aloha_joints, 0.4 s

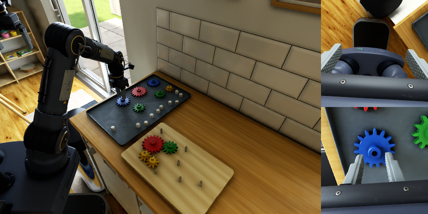R joints 4 26 -22 95 -12 53 28, 446 -391 966, 0 -1 -100, -71 -71 1, 36. L joints -49 28 -3 59 -13 108 44, 378 -16 1286, 0 0 -100, 0 -100 0, 110. Torso joints 543. Base. Camera -381 -611 1627, 74 1 -67, -1 -100 -2
[-0.858, 0.482, -0.046, 1.033, -0.228, 1.879, 0.772, 1.00, 0.065, 0.447, -0.389, 1.663, -0.203, 0.927, 0.488, 0.33, 0.543, 0.000, 0.000, 0.000]

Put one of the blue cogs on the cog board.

[-0.858, 0.483, -0.046, 1.032, -0.228, 1.879, 0.772, 1.00, 0.073, 0.454, -0.388, 1.667, -0.200, 0.912, 0.484, 0.33, 0.543, 0.000, 0.000, 0.001]
